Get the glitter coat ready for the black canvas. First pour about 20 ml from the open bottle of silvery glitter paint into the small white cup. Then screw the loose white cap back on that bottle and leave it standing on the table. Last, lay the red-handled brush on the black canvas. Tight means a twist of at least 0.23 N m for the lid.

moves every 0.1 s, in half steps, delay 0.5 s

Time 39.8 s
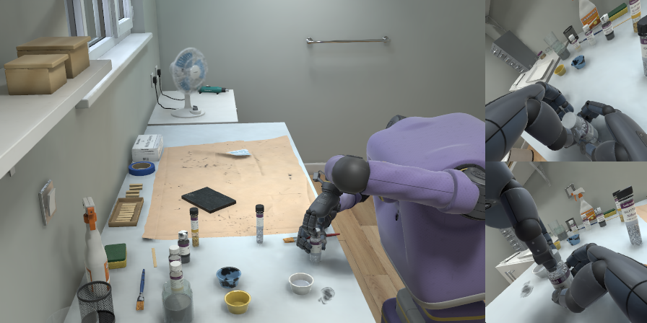C520 R547695586514538408401496484026t518518605i526559606m507559606e602697693 L547682585500600500564500577024t517483606i526443607m507443607e560616533

L504498500500506500500
L502498500500544500500e505482480
L502498500500584500500t500497499i500500499m500502499
L502498498500602500500t500485497i500509496m500506498
L502500500500604500500t501475493i500516492m500510496e517486419
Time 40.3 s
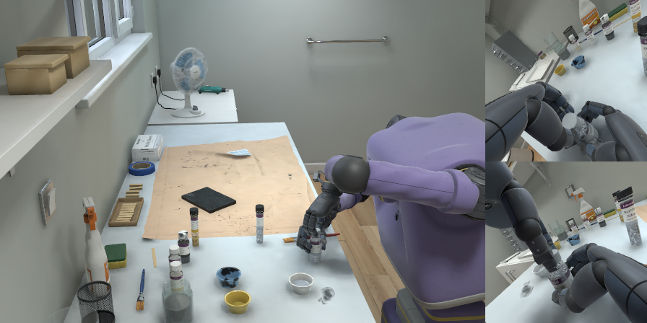C520 R547695586514538408401496484026t518518605i526559606m507559606e603697693 L547682585500600500564500577023t517484606i526445607m507445607e560616533

L502498500500604500500t502475493i500518492
L504498500498604500500t504473492i500520491m500511496
L504498500498602502500t506471490i500521489m500512495e528500419
L504498500500598500500t507469489i500522489m500513495
L502498500500584500500e524488457
